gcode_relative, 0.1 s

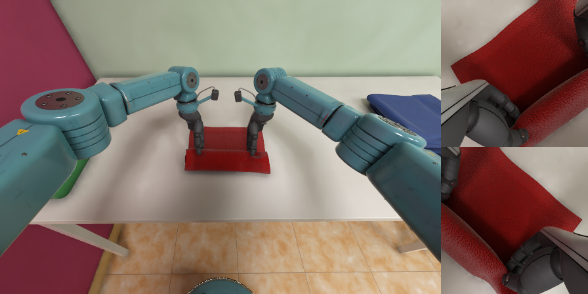R 526 -104 843, -80 9 -60, 60 0 -80, 2, tips 16 39 123, 21 57 124, 5 56 123. L 532 69 844, -80 -9 -60, -60 0 80, 10, tips 16 -35 123, 21 -59 124, 5 -60 124. Base. Head 0 50. Camera 172 0 1292, 64 0 -77, 0 -100 0

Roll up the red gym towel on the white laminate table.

T1 G91 G1 X-2.5 Y0.3 Z0.5 A0.0 B0.7 C0.0 S0.0
T2 G91 G1 X-1.9 Y-0.1 Z0.0 A0.0 B0.7 C0.0 S0.0
